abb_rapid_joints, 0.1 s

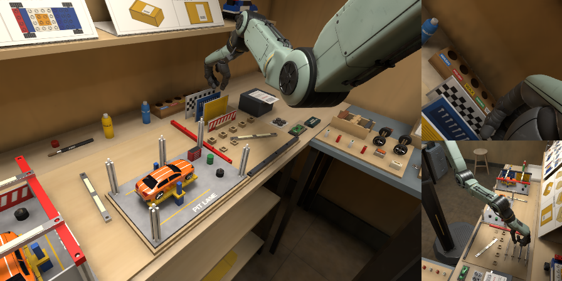R joints 80 33 68 13 -63 -46, 251 -699 955, -18 -20 -96, 75 -66 0, 14, tips 20 40 148, 30 73 150, 8 74 149, -13 48 78. Torso joints 763. Base. Camera 326 148 1292, -6 -82 -57, -100 2 8
MoveAbsJ [79.5,32.9,67.7,13.0,-63.1,-45.8], vmax, fine, tool0;
g_MoveTo 14.2;
Set_thumb [20.1,40.2,147.6];
Set_index [30.2,73.0,149.5];
Set_middle [8.0,74.0,148.9];
Set_ring [-13.3,48.4,78.2];
Set_torso [762.6];
Set_base [0.0,0.0,0.0];

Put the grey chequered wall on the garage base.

MoveAbsJ [77.0,35.2,63.7,11.2,-59.2,-40.7], vmax, fine, tool0;
g_MoveTo 18.0;
Set_thumb [19.1,36.2,148.6];
Set_index [31.2,76.0,149.5];
Set_middle [8.0,76.0,149.9];
Set_ring [-13.3,48.4,80.2];
